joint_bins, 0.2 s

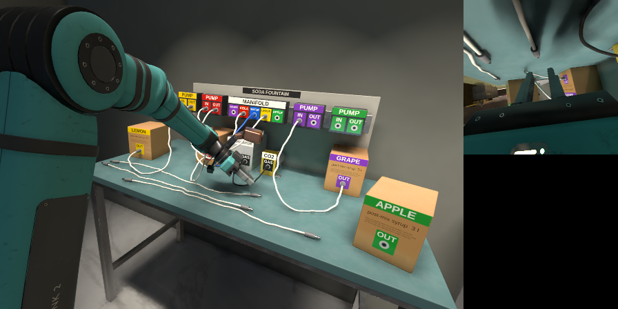R joints -2 13 105 -57 67 108, 782 -142 846, 14 -77 -63, 98 18 0, 26. Base. Camera 8 -290 1198, 91 27 -31, 30 -95 6

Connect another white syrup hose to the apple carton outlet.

129 130 130 127 126 131 61 128 128 128
